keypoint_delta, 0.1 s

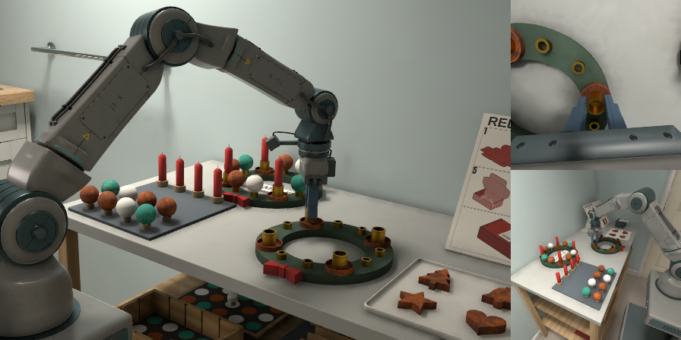R 133 438 1219, 2 100 0, -2 0 100, 26. Base. Camera 491, 1 28 96, 100 -3 0

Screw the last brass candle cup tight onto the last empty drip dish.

R500505500500500506500500494
